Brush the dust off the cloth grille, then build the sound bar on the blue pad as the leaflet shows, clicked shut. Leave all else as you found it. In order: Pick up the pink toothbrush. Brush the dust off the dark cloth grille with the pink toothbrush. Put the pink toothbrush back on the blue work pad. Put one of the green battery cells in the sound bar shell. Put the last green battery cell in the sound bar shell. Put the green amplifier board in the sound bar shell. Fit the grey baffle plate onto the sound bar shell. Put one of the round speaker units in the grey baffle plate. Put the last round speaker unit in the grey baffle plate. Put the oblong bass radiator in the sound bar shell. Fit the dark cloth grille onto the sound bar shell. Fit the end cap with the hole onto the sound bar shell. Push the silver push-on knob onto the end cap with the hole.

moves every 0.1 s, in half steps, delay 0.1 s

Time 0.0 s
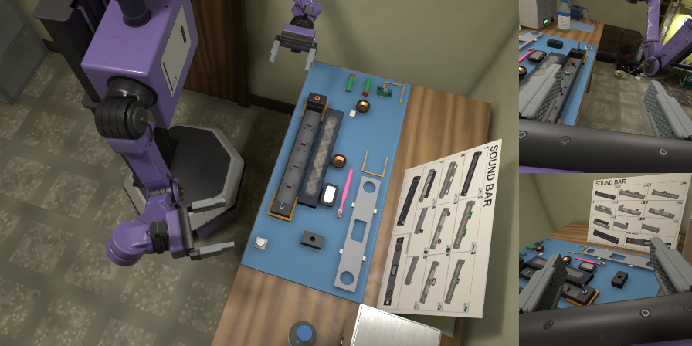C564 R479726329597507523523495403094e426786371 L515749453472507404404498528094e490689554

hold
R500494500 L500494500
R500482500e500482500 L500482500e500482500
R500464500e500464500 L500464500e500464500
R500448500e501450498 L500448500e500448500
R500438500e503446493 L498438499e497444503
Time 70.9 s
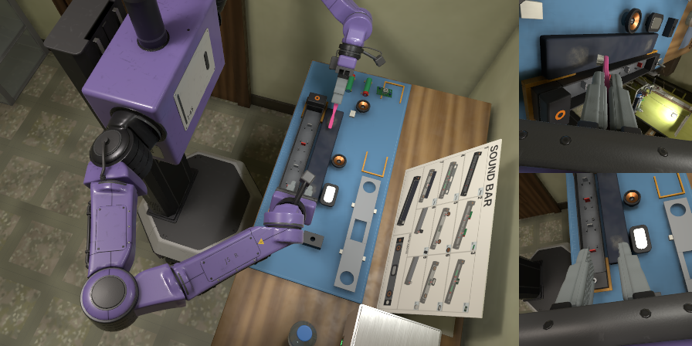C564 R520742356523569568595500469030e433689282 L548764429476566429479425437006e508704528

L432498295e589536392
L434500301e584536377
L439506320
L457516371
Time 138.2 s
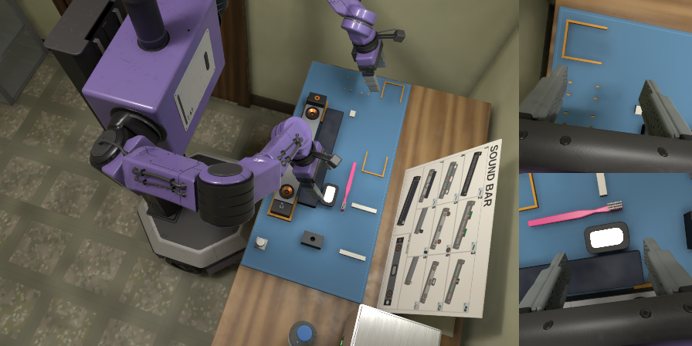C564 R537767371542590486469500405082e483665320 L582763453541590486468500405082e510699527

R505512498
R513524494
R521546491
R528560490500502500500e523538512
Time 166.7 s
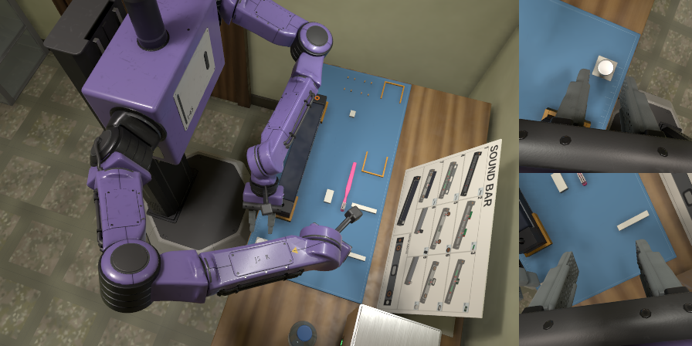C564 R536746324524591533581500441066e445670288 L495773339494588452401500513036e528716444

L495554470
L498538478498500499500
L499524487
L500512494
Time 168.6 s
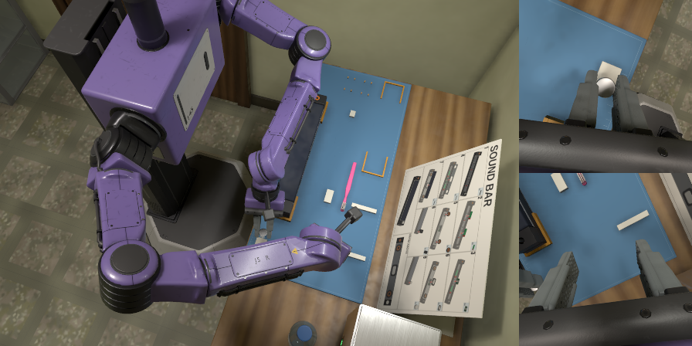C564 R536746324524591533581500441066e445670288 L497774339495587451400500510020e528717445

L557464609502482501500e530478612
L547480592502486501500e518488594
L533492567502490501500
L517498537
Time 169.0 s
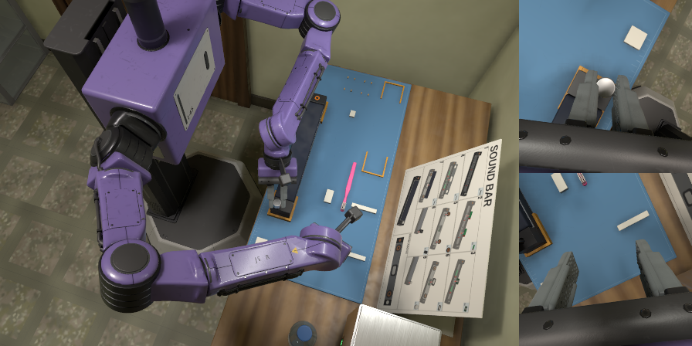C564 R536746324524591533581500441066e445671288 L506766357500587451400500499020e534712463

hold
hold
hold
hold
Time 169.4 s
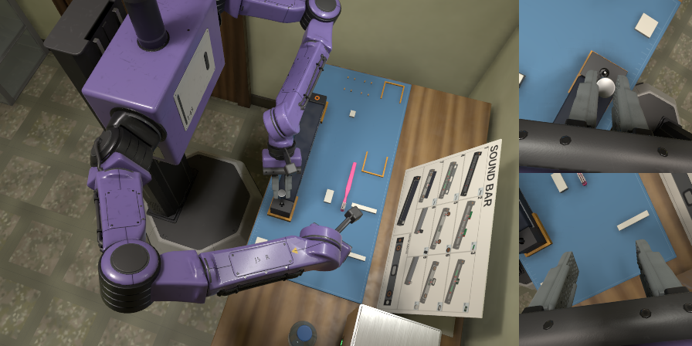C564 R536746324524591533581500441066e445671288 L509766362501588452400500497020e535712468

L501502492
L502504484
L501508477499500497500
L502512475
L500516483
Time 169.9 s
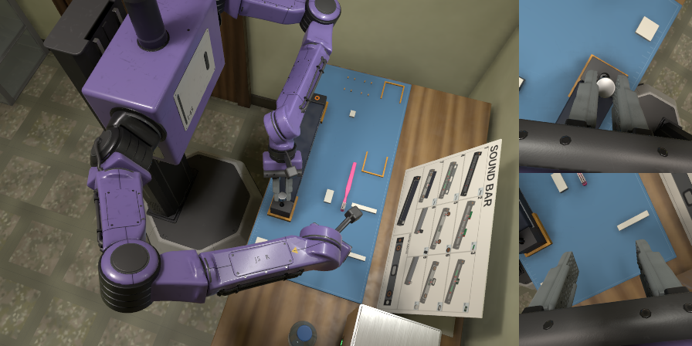C564 R536746324524591533581500441066e445671288 L509767359501588452400500497020e534712466

L501518492
L499518497
L500520500
L500520500
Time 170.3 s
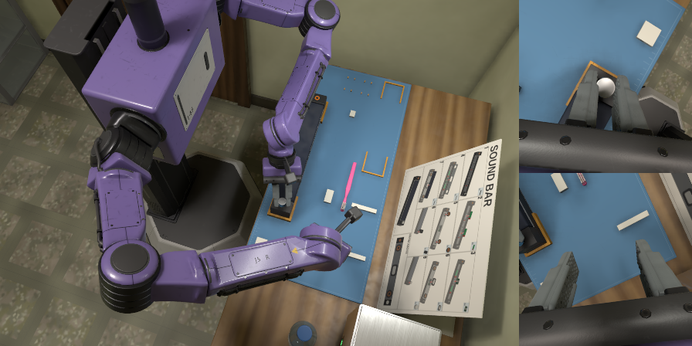C564 R536746324524591533581500441066e445671288 L509770357502587451400501497020e534714463

L500522500
L500516500
L500518500
L500514500
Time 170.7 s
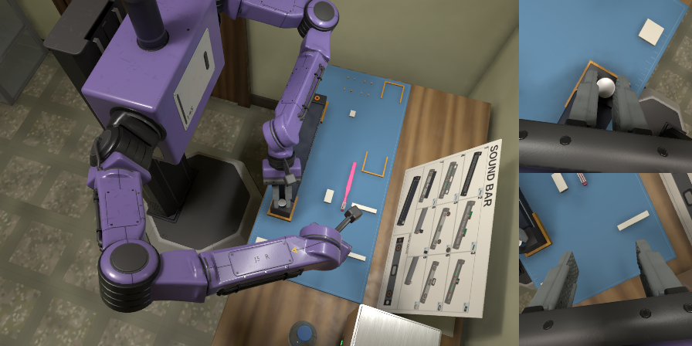C564 R536746324524591533581500441066e445671288 L509772357502587451400501497020e533715464

L500508500
L500502500
L500498500
L500496500
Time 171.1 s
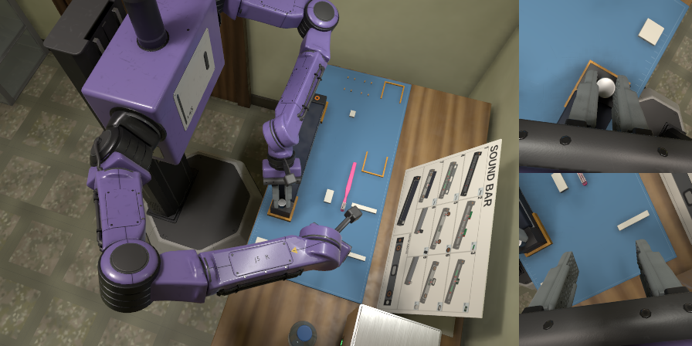C564 R536746324524591533581500441066e445671288 L509772357502587451400501497020e533715464

hold
L500496500500500500500
hold
hold
L500498500500500500512
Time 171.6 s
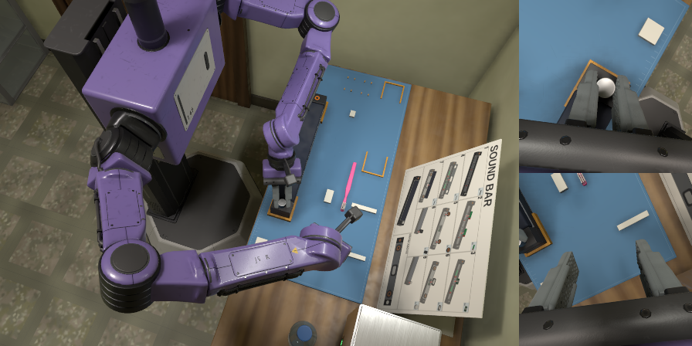C564 R536746324524591533581500441066e445671288 L509772357502587451400500497020e534715463

hold
L500498500
L499488502
L497472507
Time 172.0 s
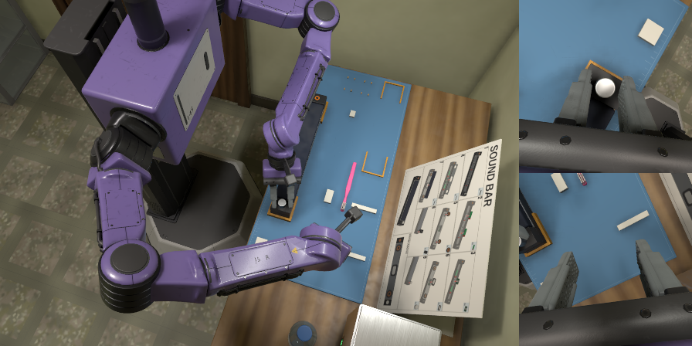C564 R536746324524591533581500441066e445671288 L509771357502587451400500497032e534714463

L489446526
L480424548500500500538
L469412572
L465412587e506460569
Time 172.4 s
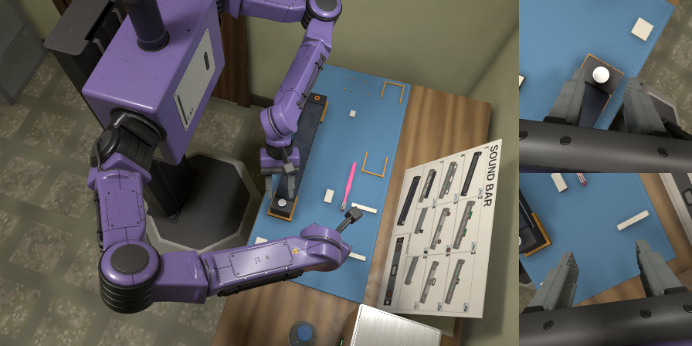C564 R536746324524591533581500441066e445671288 L507762362502587451400500497059e535710467

L466430579
L475452561
L486476533
L494490515
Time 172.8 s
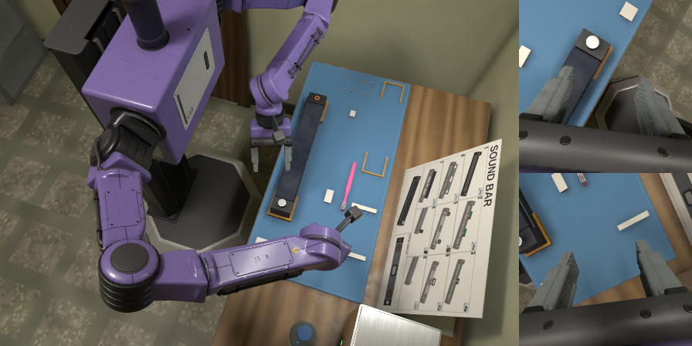C564 R536746324524591533581500441066e445671288 L502750375502587451400501497070e536704477

hold
hold
hold
hold
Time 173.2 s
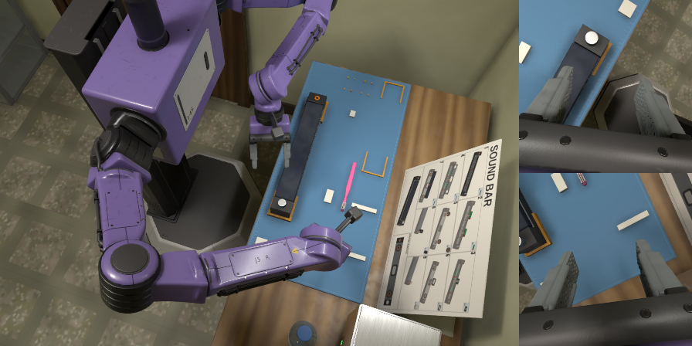C564 R536746324524591533581500441066e445671288 L501750376502587451400500497070e536703479

hold
hold
hold
hold
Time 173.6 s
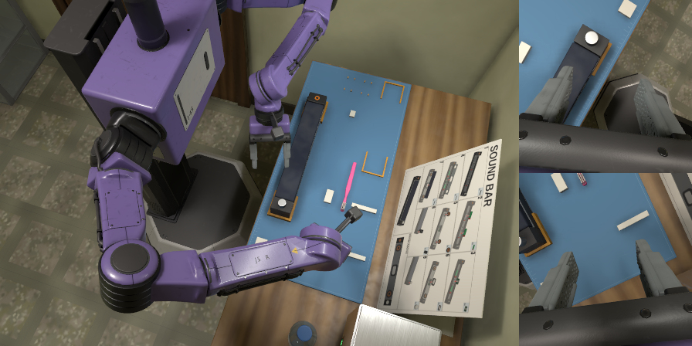C564 R536746324524591533581500441066e445671288 L501750376502587451400500497070e536703479

hold
hold
hold
hold
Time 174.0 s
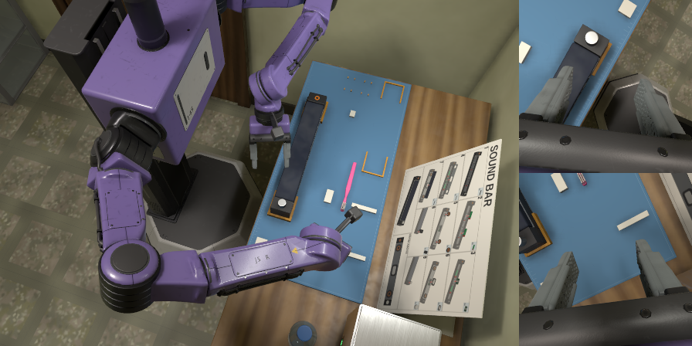C564 R536746324524591533581500441066e445671288 L501750376502587451400500497070e536703479

done
